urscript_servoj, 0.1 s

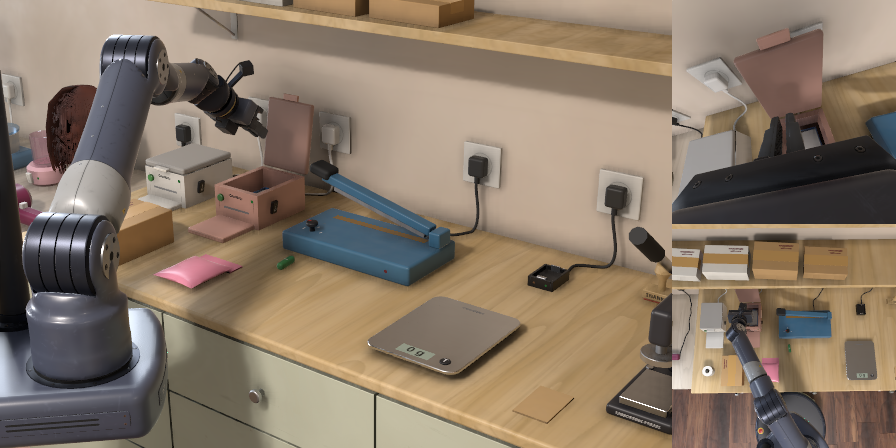R joints -73 62 41 -38 36 -130, 363 725 175, 54 55 -64, 71 -70 0, 9. Torso joints 532. Camera 267 -1417 823, 11 92 -37, 99 -12 -1
servoj([-1.2766, 1.0835, 0.7154, -0.6586, 0.6299, -2.2614])
rq_move(235)
set_torso([0.532])

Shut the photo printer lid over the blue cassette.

servoj([-1.2644, 1.0576, 0.7081, -0.8228, 0.5719, -2.1425])
rq_move(142)
